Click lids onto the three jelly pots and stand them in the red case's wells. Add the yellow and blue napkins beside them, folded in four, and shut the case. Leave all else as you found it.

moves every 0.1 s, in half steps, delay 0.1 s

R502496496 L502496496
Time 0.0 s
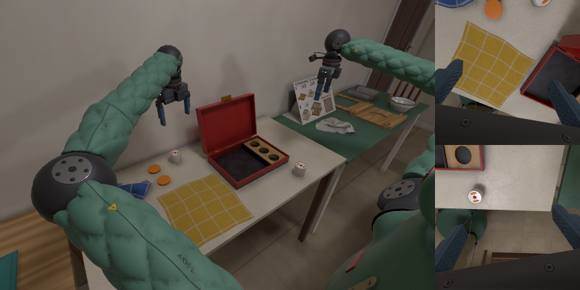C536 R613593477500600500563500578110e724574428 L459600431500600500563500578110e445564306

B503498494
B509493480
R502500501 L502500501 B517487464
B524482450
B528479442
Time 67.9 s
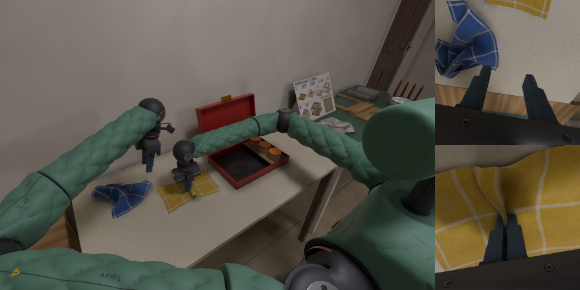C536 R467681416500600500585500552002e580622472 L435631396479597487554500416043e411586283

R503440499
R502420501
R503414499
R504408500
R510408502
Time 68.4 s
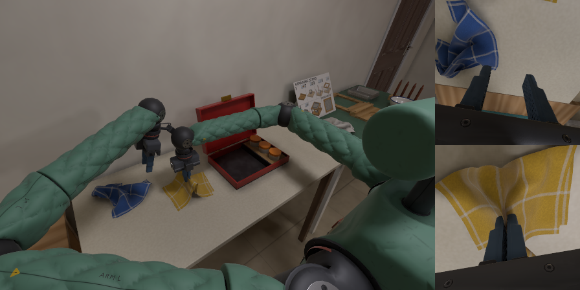C536 R467664416500600500585500552002e580614473 L435631396479597487554500416043e411586283

R521412512499500502500
R534422522498498504500
R553440533497498503500
R567464541496498505500
R574482546496498505500
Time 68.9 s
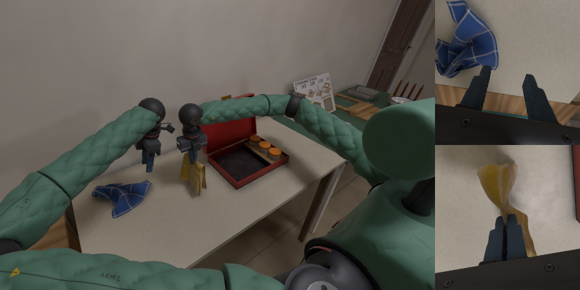C536 R476644421497600499585503553002e588604476 L435631396479597487554500416043e411586283

R575494549496498505500
R575504549496496505500
R573512548496496505500
R572518550496498505500
R570522549498498505500
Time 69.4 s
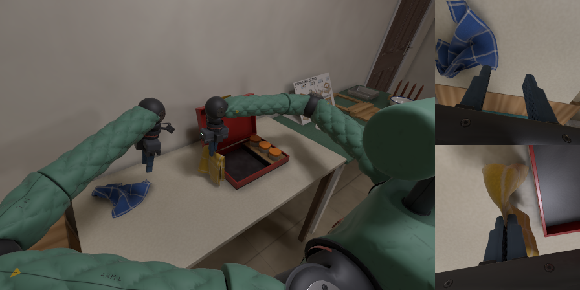C536 R496645435492600495583509555002e613608485 L435631396479597487554500416043e411586282

R570528549498498505500e588530513
R566534547496496505500e584528509
R564538544496496505500
R560544542496498505500
R558550541496498505500
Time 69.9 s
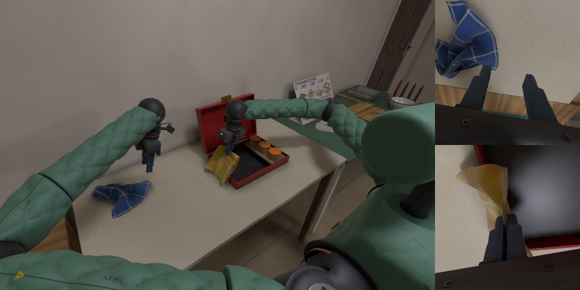C536 R513655448487599491581515557002e638615488 L435631396479597487554500416043e411588282

R557556539498498505500
R557556539498498505500
R557552539498498505500
R559552540498498504500
R555544538e558514489
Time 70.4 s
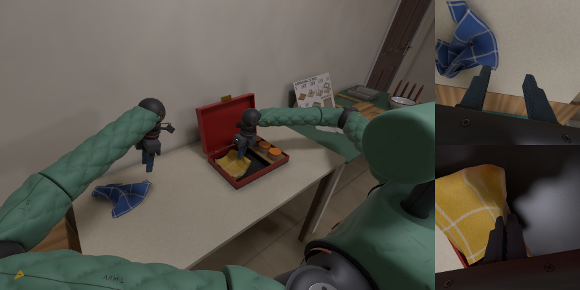C536 R529670459483598488579521558002e660625486 L435631396479597487554500416043e411588282

R547532532e546506490
R536522523e530514492
R519512511e511514496
R506502505e496504500
R502498501
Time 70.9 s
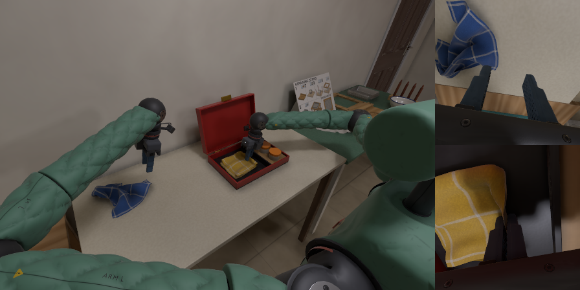C536 R538677466483598488579521558002e673627484 L435631396479597487554500416043e411587282

hold
hold
L503496499
hold
R499498497
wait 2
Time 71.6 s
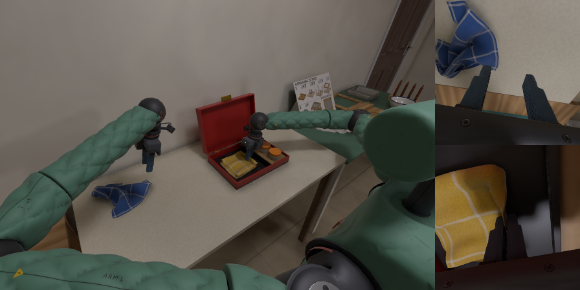C536 R538677466483598488579521558002e673627484 L435631396479597487554500416043e411587282

hold
R503498499500500500523
hold
hold
R500496500
R504484502
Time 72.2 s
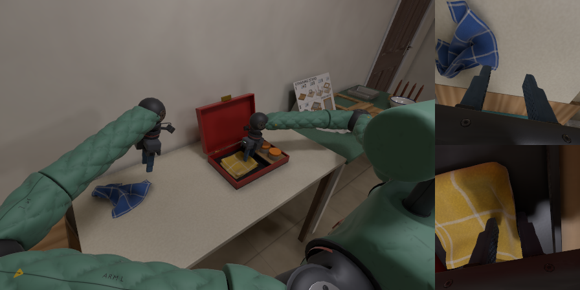C536 R538678466483598488579521558025e673627484 L435631396479597487554500416043e411587282

R511466505
R515442505
R514422498499500497500
R507410484499500493500
R495410467499498488500
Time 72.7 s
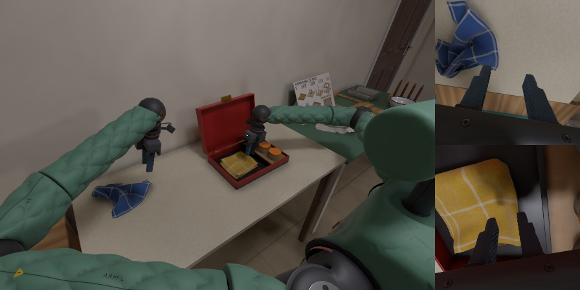C536 R540666466483598488579520558025e674623484 L435631396479597487554500416043e411587282

R487412455498498484525e436454515 Le500502511
R485414451499500482500e430452515
R488414453499500482540e430452510
R489420456499498482540
R491428461499498482540
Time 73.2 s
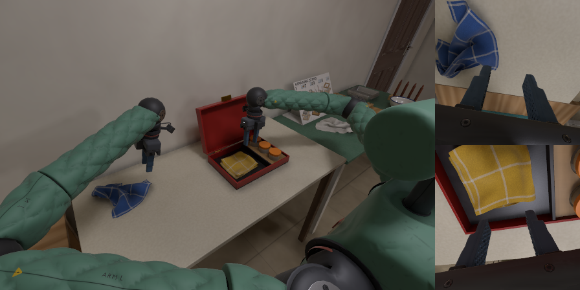C536 R537643455497599487581510558057e660609487 L435631396479597487554500416043e411587282

R494440469498498484524e445454501
R499458478499500488500e463458499
R500480489499500493500e480478500
R503496497e488504501
Re495510502
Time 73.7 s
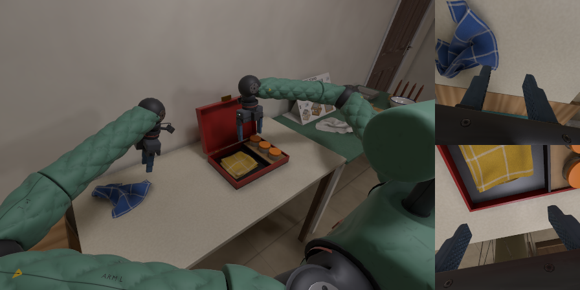C536 R535630448510599486581500559100e650598487 L435631396479597487554500416043e411587282

hold
hold
R469498486 L493502492
R435498473 L483510488
R413500465e398498498 L474516484
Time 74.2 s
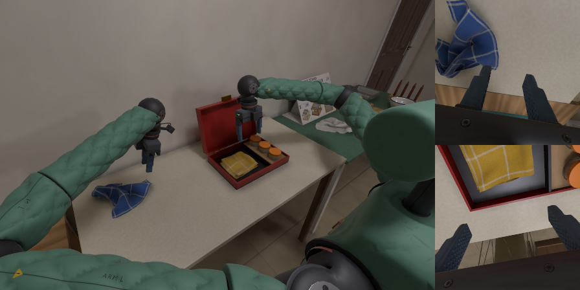C536 R533630448510599486581500559100e647598487 L435631396479597487554500416043e411587281

R408500465502504501500e398494494 L471518482501496498500
R407500463504508502500e401492491 L471518482503490497500
R407500463503512503500 L472518483503484497500
R406500465505514504500 L471518481505482498500
R407500467505516502497 L471520482505482498500
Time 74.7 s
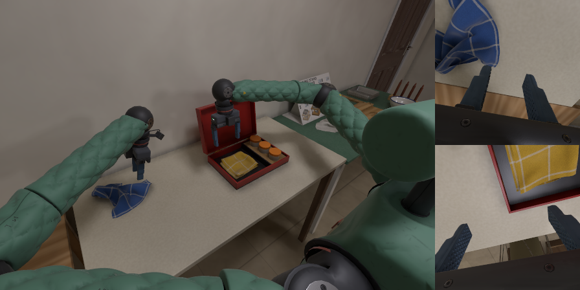C536 R507630438509599487584499555100e620596485 L426637391482598487560500420043e410591275

R407504467505516502500 L471520482506482496500
R406508471505514504500e406496471 L471520482504482495500
R404514475505514504490 L470518480504482495500
R404516479505514504479 L471518482506484496497e500514480
R407522482505514504500 L471518482505484498500e500512485
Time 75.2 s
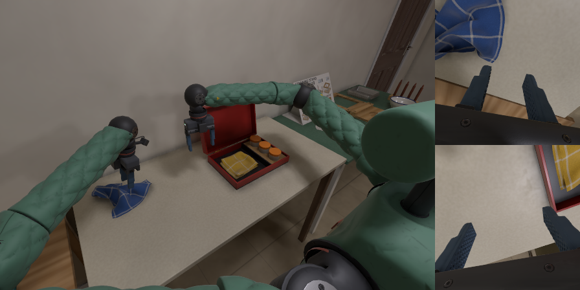C536 R480633430506599490591498542087e595593478 L417644386488599489573501432043e410596267

R407528487505514502489 L471518481505482498496e501512483
R407532493505514502500 L472520483506482496500
R406534495505514504489 L471518482506482496500
R408536496505516504500 L471520482506482496500
R409538497505516502489 L471518482505482498500
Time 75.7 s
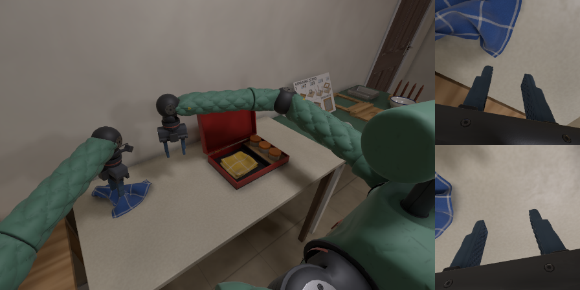C536 R453641426504600494595498530054e572595467 L408650382493600493583502445039e411599259

R409538498505514504500 L472514483503482497500
R409538498505514504491 L477514488504482495497
R412536500505514502500 L481512489506482496500
R418532498505514502500 L482510487505482498500
R431528498505514504500 L485508489505482498500
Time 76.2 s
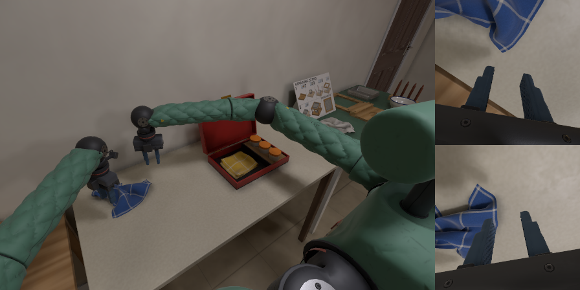C536 R428652426502600497599499516034e551600452 L400655378498600497592501460036e412603253

R450520499505514504500 L490506493506484496500
R473510501 L496500498503490497500
hold
L504496500
R504496502502502501500
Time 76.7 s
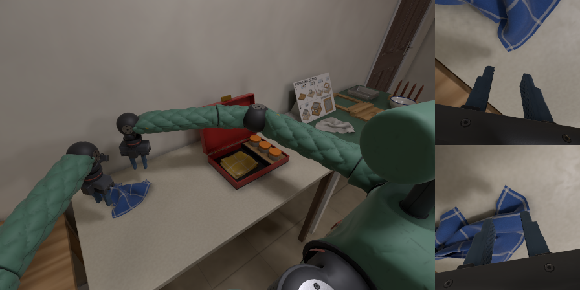C536 R415658425500600500600500507034e542603443 L397657376500600500596500471036e412604251

hold
R503496499
hold
hold
R505496502
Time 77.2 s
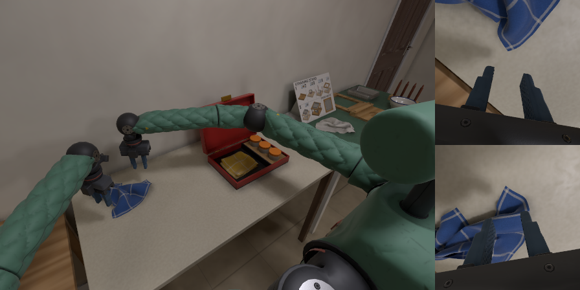C536 R415658425500600500600500507034e542602443 L397657376500600500596500471036e412604250

hold
hold
hold
R505530498499498502500 L507528514
R508562497 L514560528500498500500e491508540
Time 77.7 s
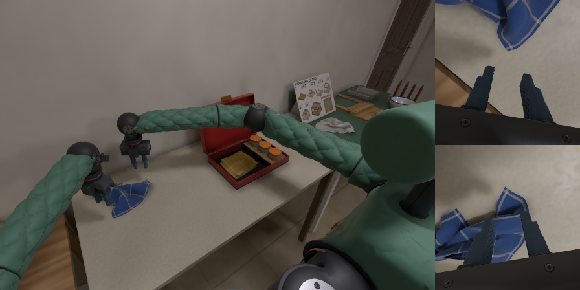C536 R416657426500600500600500507034e542602443 L397657376500600500596500470036e412604250

R507580499500498500500 L515578531
R505576498500498500500 L512574523501498503500
R503560497500498500500 L508562510
R503542497500498500500 L506544505500498500500
R503526497 L505528502
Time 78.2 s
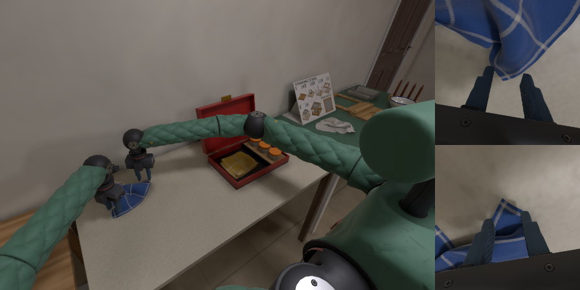C536 R416677425500600500600500509034e542612444 L400676382500600500596500472036e411608256

R504518500 L505518502
R504508500 L504508500
R503500499500500500493 L503500499502500501492
hold
R502498501500502500490 L503500499500502500490
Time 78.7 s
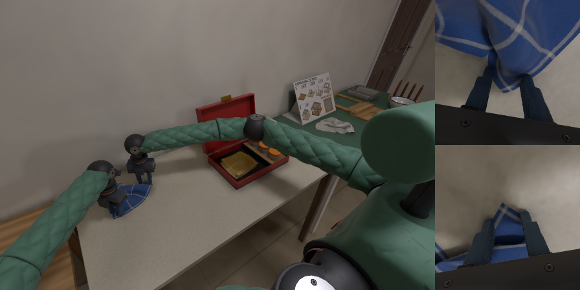C536 R417681425500600500600500509034e542615444 L400681383500600500596500473034e410610257

R502498501499502502493 L502500501500504500493
R503498499499502502490 L502500501500504500490
R503498499500504500500
R503498499500504500493 L503500499500502500493
R503498499502502501493 L503500499500504500493
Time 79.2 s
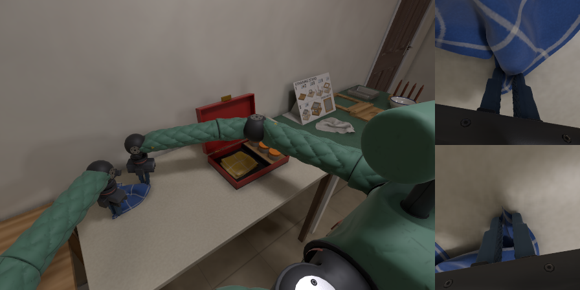C536 R416681425500600500600500507014e542615444 L400681383500600500596500471015e410610257

R504498500502502501495 L503500499499504502495
R503496499500502500500 L503498499
R502494501 L501496498500500500500
R503494499 L501494498
hold
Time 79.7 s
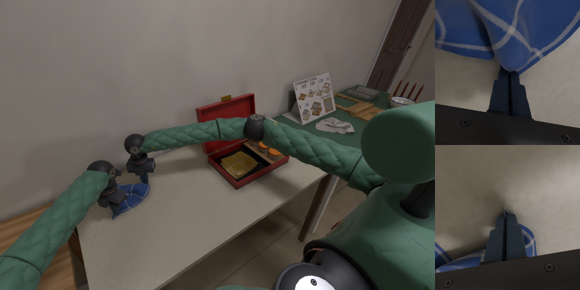C536 R416681425500600500600500505002e542615444 L400681383500600500595500469002e410610257

hold
hold
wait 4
R501496498
hold
hold
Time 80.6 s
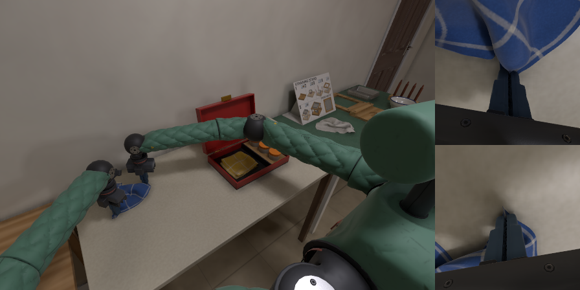C536 R416681425500600500600500505002e542615444 L400681383500600500595500469002e410610257

hold
R507478503 L505480504
R512458508 L507460510e496490523
R517440512500502500500 L508444512e497482527
R520434513500508500500 L509436515
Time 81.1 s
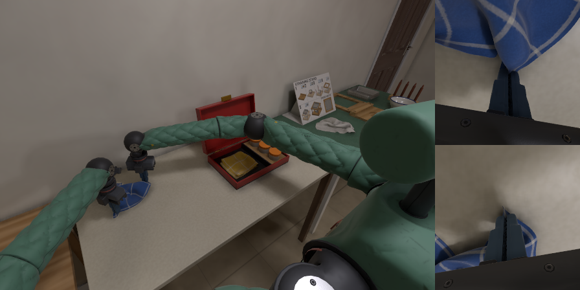C536 R417677426500600500600500505002e543612445 L400677384500600500595500469002e410608258

R522432514500520500500 L507434519
R520428518500532500500 L508432521500498500500
R522434519500534500500 L510436522
R526436520500536500500 L511436525500498500500
R529436524500538500500 L512436527e496476542
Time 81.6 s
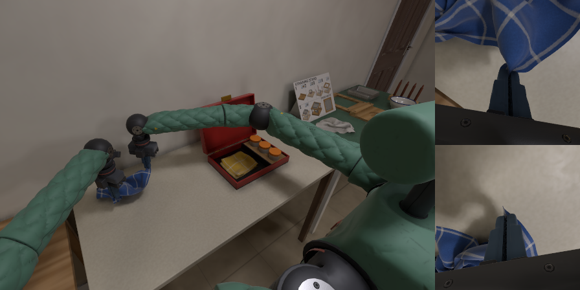C536 R422659430499600500599501485002e548603450 L402661389500600500595500470002e410603262

R531436525500536500500 L511438529500498500500
R534440526500536500500 L512440532500496500500
R535442529498536499500 L514442533
R534446531498536499500 L514444537499498502500
R536446532500536500500 L513446539
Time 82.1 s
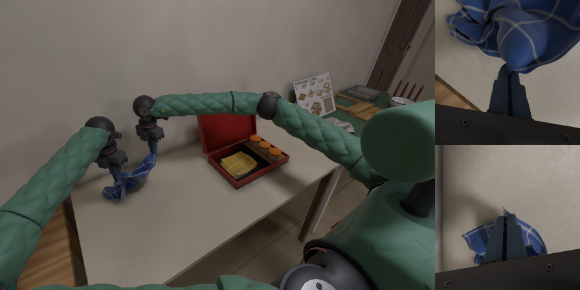C536 R430643438500600500588500452002e556594455 L405645397500600500596500472002e410597271

R540448533500536500500 L515446540500498500500
R543450537500536500500 L517448540e502478554
R543454537500536500500 L518452543500498500500e503478561
R545452538500538500500 L516450547e504480563
R545456538500536500500 L516454547500498500500e505482562
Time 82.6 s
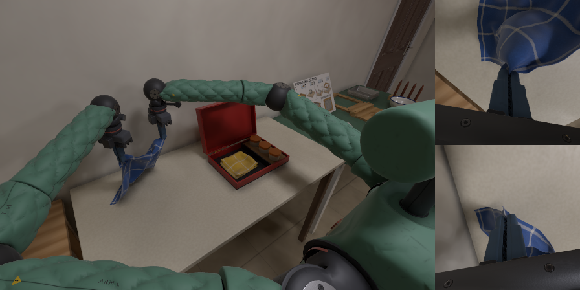C536 R440630447500600500566500425002e566587462 L408631409500600500596500474002e410590283

R545456538500536500500 L518454548502498501500
R545456538500536500500 L517454545502498501500
R545456538500536500500 L518452548500498500500
R545456538501536498500 L518452548499498502500
R546454540501538498500 L518454548499496502500
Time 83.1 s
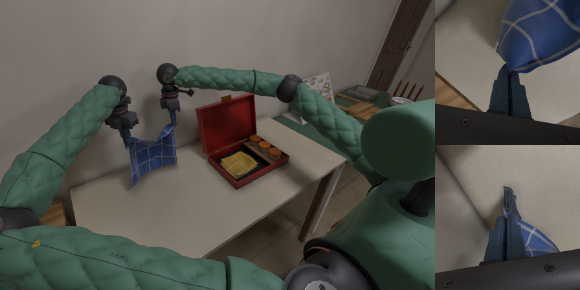C536 R451619458499600500537500407002e578580467 L412620422500600500597500475002e412584296

R545454538500536500500 L518456548
R545456538500536500500e524482506 L518456548502498501500e518482563
R544458535500536500500 L517456545502498501500e519480561
R544458535500538500500 L516456542e520482564
R535462529500536500500 L514464537500498500500
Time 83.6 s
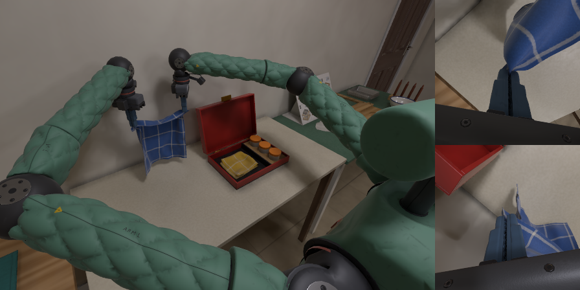C536 R463608469500600500503500400002e588573470 L416608435500600500598500478002e416578310

R529470524500534500500 L513470530
R515484511500520500500 L507482514
hold
R503496499
hold
